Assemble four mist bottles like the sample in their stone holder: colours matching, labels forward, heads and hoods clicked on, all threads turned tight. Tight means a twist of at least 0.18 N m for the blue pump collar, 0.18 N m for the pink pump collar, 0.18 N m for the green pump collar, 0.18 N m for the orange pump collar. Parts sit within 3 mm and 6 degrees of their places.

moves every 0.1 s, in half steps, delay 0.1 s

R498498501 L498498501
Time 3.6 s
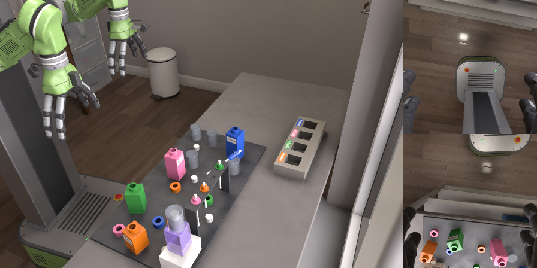C536 R412610430500600500533500594126t518426647i518574647m482574647r482426647e347575460 L434610510500600500467500406126t518574647i518426647m482426647r482574647e376575553

B502502500
L498500501 B507506500
B514513500
B522519500
B529526499
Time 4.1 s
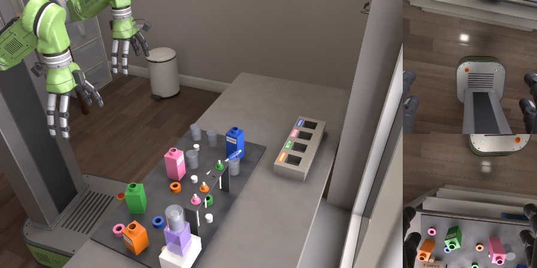C536 R416610431501600501533499594126t518426647i518574647m482574647r482426647e350575461 L438610511500600500467500406126t518574647i518426647m482426647r482574647e380575554

B535531499
B541536499
B546540500
B549544499
B551546499
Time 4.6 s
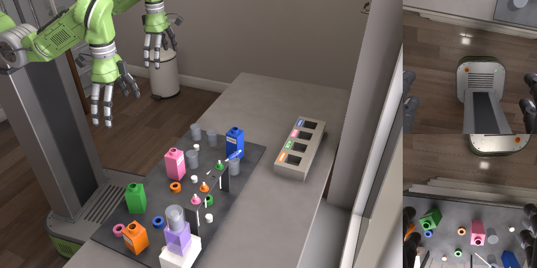C536 R442610441500600500533500594126t518426647i518574647m482574647r482426647e374575470 L463610522500600500466500406126t518574647i518426647m482426647r482574647e403575564

B553548499
B555549500
B555548499
B553546499
B550545499
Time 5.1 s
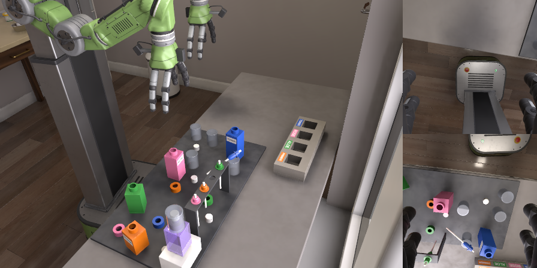C536 R476610455500600500534500594126t518426647i518574647m482574647r482426647e408575484 L498610535500600500466500406126t518574647i518426647m482426647r482574647e438575577

B547542500
B543538499
B537533499
B531528500
B525522500
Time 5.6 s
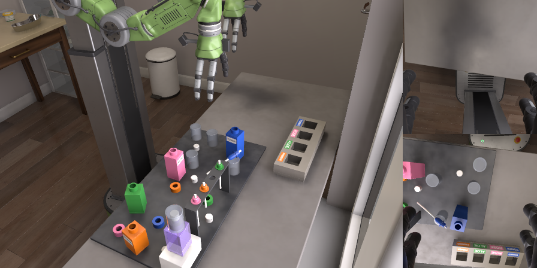C536 R504610466500600500534500594126t518426647i518574647m482574647r482426647e436575496 L526611547500600500466500406126t518574647i518426647m482426647r482574647e467575589

B518516500
B510509500
hold
hold
hold
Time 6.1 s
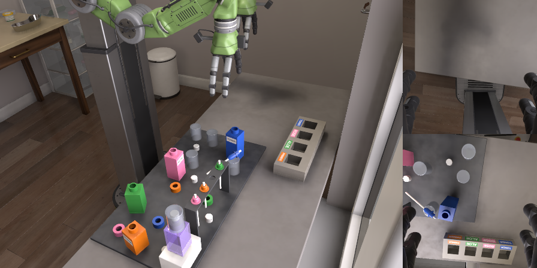C536 R512610469500600500534500594126t518426647i518574647m482574647r482426647e446575500 L534611550500600500466500406126t518574647i518426647m482426647r482574647e477575593

hold
hold
hold
hold
hold
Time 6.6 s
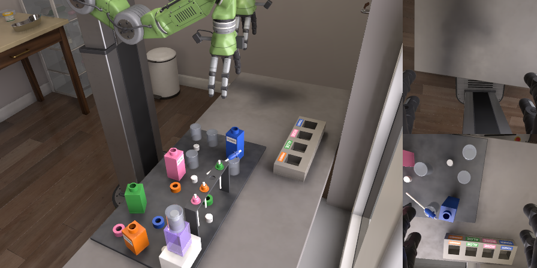C536 R512610469500600500534500594126t518426647i518574647m482574647r482426647e447575499 L534610549500600500466500406126t518574647i518426647m482426647r482574647e477575593

hold
R525498487t500502500i500499500m500499500r500501500 L517512494501478502500
R554498474t500507500i500493500m500493500r500507500 L540528491500454504500
R568500467t500512500i500488500m500488500r500512500 L558538499499430507500
R560502469t500511500i500489500m500489500r500511500 L563540513500414509500e541520483
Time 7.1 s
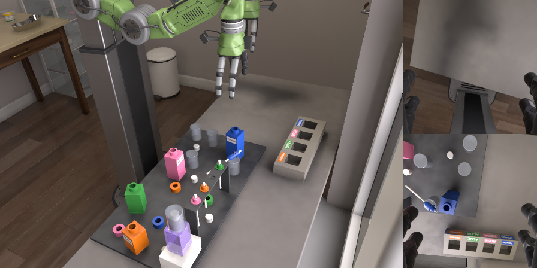C536 R518610466500600500534500594121t518431647i518569647m482569647r482431647e452575497 L539614548497600500487500401126t518574647i518426647m482426647r482574647e481577590

R531504464t500508499i500490499m500490499r500510499 L557534532499406507500e531508495
R495506455498498496500t500506500i500489500m500489500r500511500 L544524547496404506500e519500506
R456512437498494496500t500505500i500489500m500489500r500511500 L534514561494402505500e507500514
R432518420498492496500t500506500i500488500m500488500r500512500e487508493 L528508567494402505500e503504519
R419522404497490495500t500507500i500489500m500489500r500511500e485502492 L525502570494406505500e498510519
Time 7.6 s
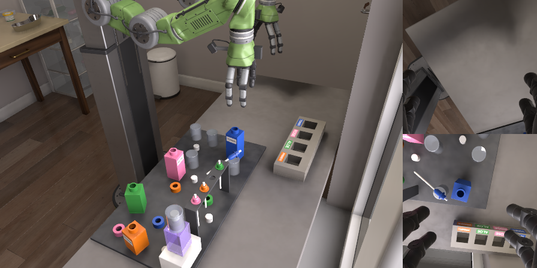C536 R520613453501600500531500595091t518444647i518551647m482551647r482449647e459576491 L552621559492599492566500425126t518574647i518426647m482426647r482574647e487579590

R415526400497490495500t500508500i500489500m500489500r500511500e481500494 L525500570494410505500e496510518
R412528399497488495500t500508500i500488500m500488500r500512500e481498494 L521500563495426503500e494512514
R410528400496486493500t500509500i500488500m500488500r500512500 L514498549496444502500
R409526401496486493500t500509500i500495500m500495500r500505500 L506498529498470501500
R407526402496486493500t500509500i500495500m500495500r500505500
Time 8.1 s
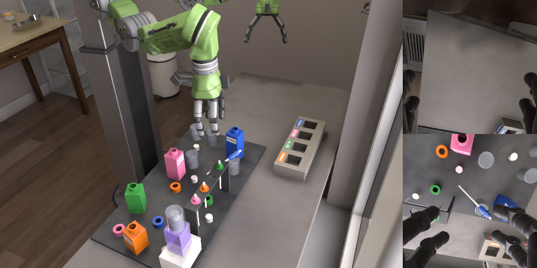C536 R498620427506600500521499598061t518457647i518534647m482534647r482466647e451577488 L557621574496598483598500481126t518574647i518426647m482426647r482574647e486582594

R406526400497484495500t500507500i500499500m500499500r500501500 L498500501
R408528399497484495500t500508499i500485497m500485497r500515497 L497500499502500499500
R409528401497486495500t500502500i500499500m500499500r500501500
R409530401496486493500t500503500i500498500m500498500r500502500
R409532401496486493500i500506501m500506501r500494501
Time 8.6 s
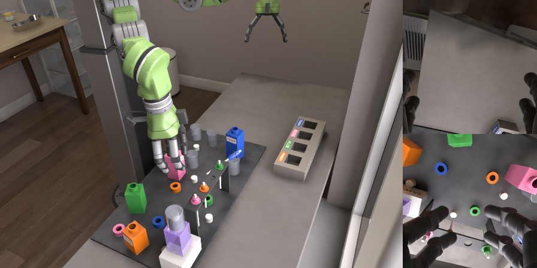C536 R475627401512599501508498600043t518467646i518527646m482527646r482473646e447578475 L557622574497599483598500483126t518574647i518426647m482426647r482574647e486583594

R409534403495488496500t500502500
R412538408496490497500
R420540415496490497500i500501500m500501500
R441544434496494497500
R462542457496496497500t500502500i500498500m500498500r500502500
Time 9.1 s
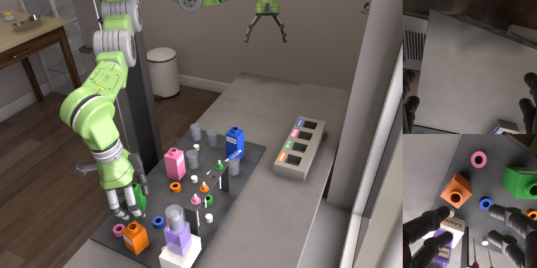C536 R454637377517599502497499600046t518469647i518531647m482531647r482469647e441576455 L557621574497599483598500483126t518574647i518426647m482426647r482574647e486583594

R483526480t500504499i500493499m500493499r500507499
Rt500502500i500498500m500498500r500502500
Rt500506499i500492498m500492498r500508498
Rt500499501i500502501m500502501r500498501
hold
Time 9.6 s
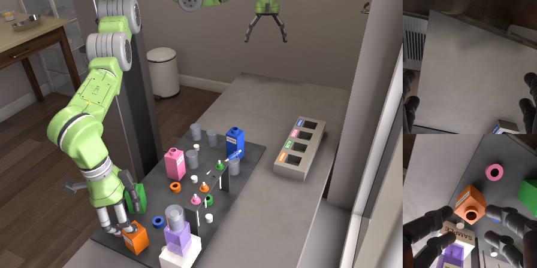C536 R450642373518598501496500600035t518474646i518525646m482525646r482475646e439575449 L557622574497599483598500483126t518574647i518426647m482426647r482574647e486583594

Rr500496501
Rt500499500i500502500m500502500
hold
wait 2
R497498504
R498496505 L498498505
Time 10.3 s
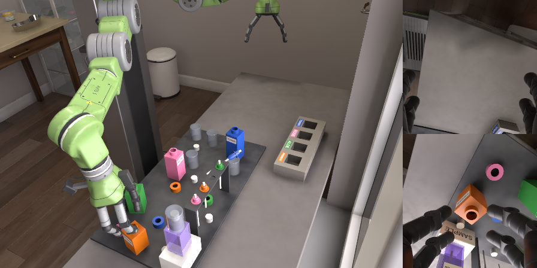C536 R450642373518598500496500600041t518471647i518529647m482529647r482471647e439575449 L557621574497599483598500483126t518574647i518426647m482426647r482574647e486583594

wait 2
L499500503
hold
R499508503
R502524504
R504538503
